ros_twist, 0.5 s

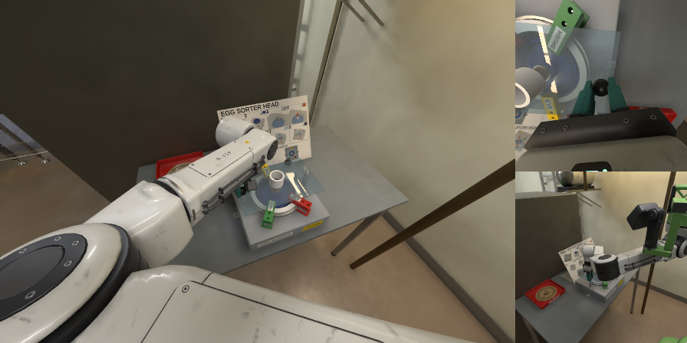R 819 24 975, 0 0 -100, -6 100 0, 27. Base. Camera 509 154 1444, 57 -35 -75, -52 -85 0

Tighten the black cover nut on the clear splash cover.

twist: {linear: {x: 0.000, y: 0.000, z: 0.000}, angular: {x: 0.01, y: 0.00, z: -0.27}}
gripper: {position: 0.000}
cmd_vel: {linear: {x: 0.000, y: 0.000}, angular: {z: 0.000}}
